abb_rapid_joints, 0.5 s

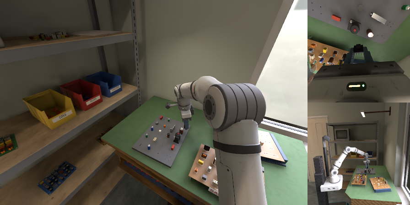R joints -21 32 86 -13 64 102, 620 168 136, 5 -20 -98, 96 27 0, 29. Torso joints 406. Base. Camera 9 177 659, 81 25 -54, 30 -96 0
MoveAbsJ [-21.2,32.0,86.1,-13.2,63.8,101.8], vmax, fine, tool0;
g_MoveTo 28.6;
Set_torso [406.5];
Set_base [0.0,0.0,0.0];

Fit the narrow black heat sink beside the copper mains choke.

MoveAbsJ [-7.8,34.6,79.0,-10.4,58.3,50.6], vmax, fine, tool0;
g_MoveTo 0.5;
Set_base [-0.1,0.0,0.0];
